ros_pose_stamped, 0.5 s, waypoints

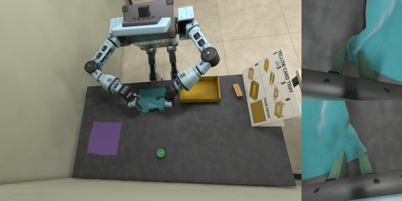R 600 -134 827, 36 35 -87, 93 0 38, 26. L 614 58 827, 37 -34 -87, -92 0 -39, 26. Base. Camera 1005 218 2036, -36 -20 -91, -2 98 -21
right_pose: {position: {x: 0.5995, y: -0.1340, z: 0.8270}, orientation: {x: 0.659, y: 0.706, z: 0.259, w: 0.010}}
right_gripper: {position: 0.0262}
left_pose: {position: {x: 0.6141, y: 0.0578, z: 0.8272}, orientation: {x: -0.660, y: 0.705, z: -0.258, w: 0.018}}
left_gripper: {position: 0.0264}
base: {forward: 0.0000, left: 0.0000, turn_left: 0.000}

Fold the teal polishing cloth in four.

right_pose: {position: {x: 0.5957, y: -0.1339, z: 0.8454}, orientation: {x: 0.666, y: 0.706, z: 0.240, w: -0.014}}
right_gripper: {position: 0.0332}
left_pose: {position: {x: 0.6102, y: 0.0583, z: 0.8464}, orientation: {x: -0.668, y: 0.705, z: -0.236, w: -0.006}}
left_gripper: {position: 0.0334}
base: {forward: 0.0000, left: 0.0002, turn_left: 0.000}
